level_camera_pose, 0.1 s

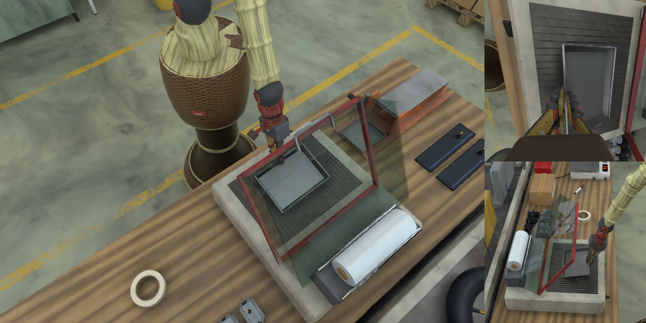R 96 919 551, 16 96 -22, 57 -28 -77, 4. Camera 1084, -3 86 51, 100 4 0
R524730388516596478557472423004

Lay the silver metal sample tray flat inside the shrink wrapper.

R524732387514597481558476422000
